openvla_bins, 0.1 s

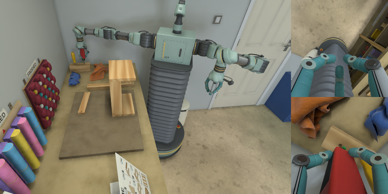R -598 -391 1618, -5 78 63, -97 10 -21, 38, tips 0 -23 145, 27 13 146, -24 13 146. L 407 -34 1048, -6 78 63, -38 56 -73, 18, tips 0 17 146, 15 -9 147, -15 -8 147. Base. Camera 900, 6 -78 -63

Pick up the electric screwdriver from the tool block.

129 118 120 128 128 128 41 128 128 128 128 128 128 128 128 128 128 128 128 128 128 128 32 128 128 128 128 128 128 128 128 128 128 128 128
